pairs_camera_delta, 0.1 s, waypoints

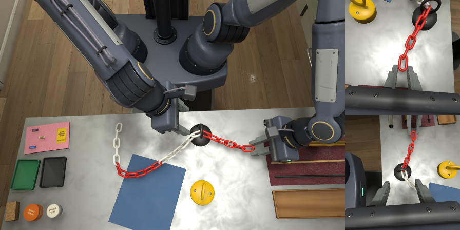R 31 14 654, 50 33 80, 2 92 -39, 55. L 237 95 719, -44 34 83, -1 -93 38, 20. Camera 1547, -5 -38 -92

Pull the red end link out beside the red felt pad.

R: position x=+0 y=+0 z=+1 rotation rx=+0.3 ry=-0.3 rz=-0.7 | L: position x=+20 y=+12 z=+8 rotation rx=-0.5 ry=-0.5 rz=-0.4 grip=-20
